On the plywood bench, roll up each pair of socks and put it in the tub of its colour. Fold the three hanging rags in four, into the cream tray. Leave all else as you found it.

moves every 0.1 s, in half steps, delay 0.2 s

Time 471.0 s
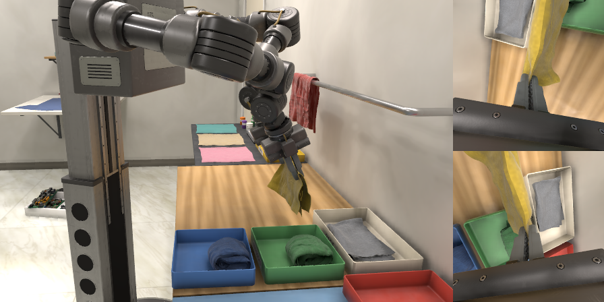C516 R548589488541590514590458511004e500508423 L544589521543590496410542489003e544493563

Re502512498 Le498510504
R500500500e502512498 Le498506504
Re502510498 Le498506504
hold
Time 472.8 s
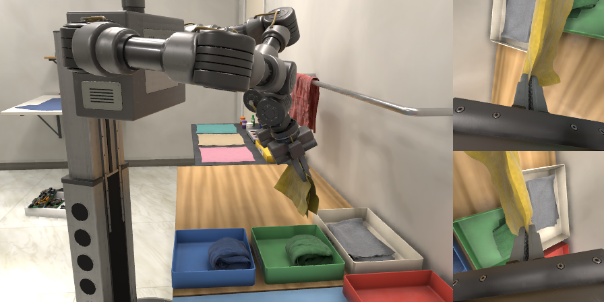C516 R556590484545588514588453511004e499513421 L551590517547588497412547489003e542491560

R554502477503500488500 L552502477501500488500
R554502477501500488500 L554502477501500488500
R554502477501500486500 L552504479501500488500
R554502479501500486500 L554504481501500488500
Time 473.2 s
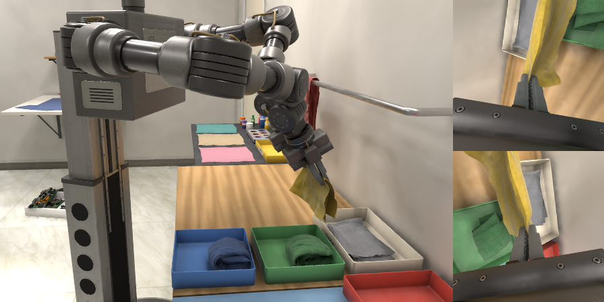C516 R566590480551584516584447511004e497516419 L562590513554584498416553489003e541493557

R552502479501500488500 L554502481501500488500
R554502481501500488500e502508504 L554502481501502488500
R554504481501500488500 L554504481501502488500
R556506479501500486500 L556506479501500486500e497534488
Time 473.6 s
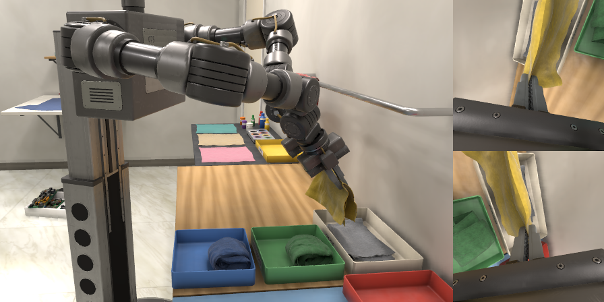C516 R577591475558580516580440510004e497518419 L572591509560580499420559490003e540497555

R556508477501502486500 L558508480503500486500e497542488
R558510480501502486500 L558510480503500486500e497546486
R558512482501500488500 L558512482501500488500e499544492
R556514485501500488500 L554516485501500488500e499548494
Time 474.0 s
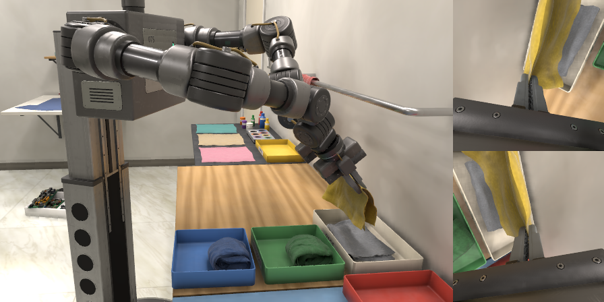C516 R587592471564575517574434509004e498521421 L583592505566575500425566491003e539503552

R551518491501500486500 L553518491501500486500e500550498
R547526496501500486500 L549524497501500486500e502554504
R546530500501500486500 L546530500501500486500e499556506
R540538504503500486500 L540540506501500486500e497562508
